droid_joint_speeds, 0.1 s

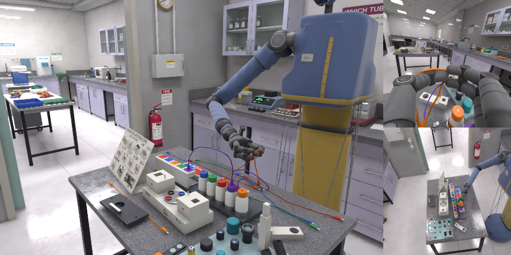R joints 19 45 -50 110 -5 6 129, 739 -27 283, 55 83 -4, 83 -55 5, 0, tips 0 -10 159, 15 7 160, -15 6 160. Torso joints 918. Base. Camera 1671 473 690, -71 -65 -27, -67 74 -1

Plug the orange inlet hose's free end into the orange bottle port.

[-0.32, -0.30, 0.09, 0.11, 0.66, -0.69, -0.40, 1.00, 0.000, 0.000, 0.000, 0.000, 0.000, 0.000, 0.000, 0.000, 0.000, 0.001, 0.000, 0.000, 0.00]
